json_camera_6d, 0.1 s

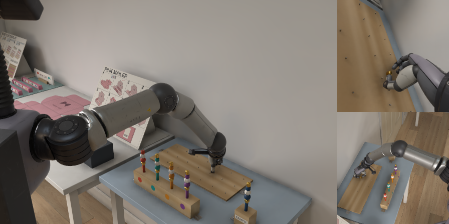R 174 222 1336, 1 91 41, 24 -40 88, 11, tips 14 23 91, 14 55 91, 5 37 62, -8 34 55. Base. Camera 764, -1 -91 -41
{"arm": {"position": [0.174, 0.222, 1.336], "rotation": [-0.971, -0.090, 0.219, 0.237, -0.404, 0.884], "gripper": 0.011, "thumb": [0.014, 0.023, 0.091], "index": [0.014, 0.055, 0.091], "middle": [0.005, 0.037, 0.062], "ring": [-0.008, 0.034, 0.055]}, "base": [0.000, 0.000, 0.000]}

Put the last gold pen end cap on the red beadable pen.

{"arm": {"position": [0.175, 0.229, 1.339], "rotation": [-0.973, -0.087, 0.213, 0.230, -0.406, 0.884], "gripper": 0.007, "thumb": [0.014, 0.025, 0.091], "index": [0.014, 0.050, 0.091], "middle": [0.005, 0.037, 0.062], "ring": [-0.008, 0.034, 0.054]}, "base": [0.000, 0.000, 0.000]}
